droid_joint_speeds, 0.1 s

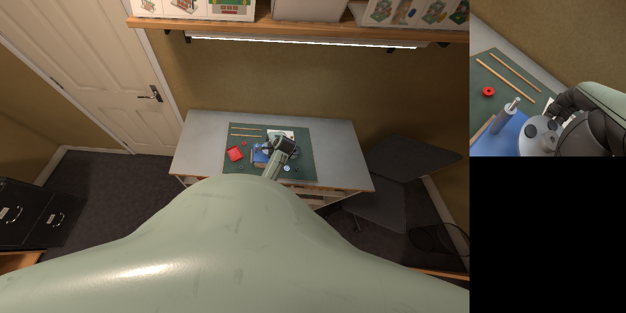R joints 27 7 104 15 -77 -23, 580 -182 131, 1 -1 -100, 100 -5 1, 81, tips 20 6 149, 32 106 150, 8 107 150, -13 49 72. Torso joints 833. Camera 95 2 915, 47 2 -88, 4 -100 0

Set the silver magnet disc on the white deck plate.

[0.00, 0.09, 0.22, -0.02, -0.30, 0.08, 0.42, 0.000, 0.000, 0.000, 0.000, 0.000, 0.000, 0.000, 0.000, 0.000, 0.000, 0.000, 0.000, 0.000]
